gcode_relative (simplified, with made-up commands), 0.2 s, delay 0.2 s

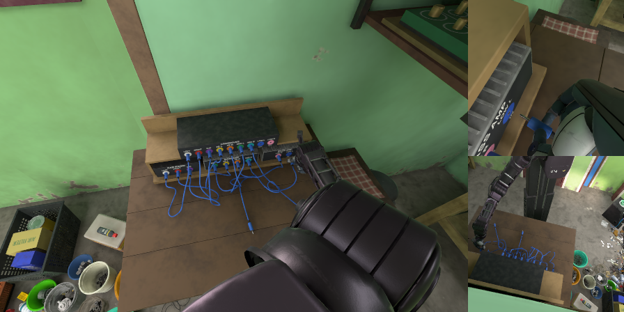R 314 -538 37, 58 16 -80, -49 -72 -49, 2, tips 17 27 90, 15 46 92, 5 38 52, -8 36 47, -18 35 43. Base. Head -41 54. Camera 105 -52 744, 45 -38 -81, -65 -76 0

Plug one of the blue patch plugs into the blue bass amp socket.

G91 G1 X0.0 Y0.2 Z-0.3 A0.0 B0.0 C0.0 S0.0
M100 (thumb) -0.3 -1.1 1.0
